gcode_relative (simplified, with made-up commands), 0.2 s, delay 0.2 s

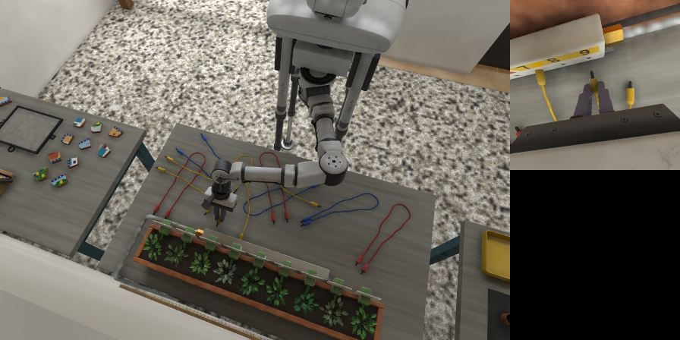R 785 -202 36, 43 1 -90, 0 -100 -1, 12. Base. Camera 1095 82 1169, -43 -18 -89, -33 94 -3

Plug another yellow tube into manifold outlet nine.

G91 G1 X-0.5 Y0.6 Z-0.7 A0.0 B0.0 C0.0 S0.4
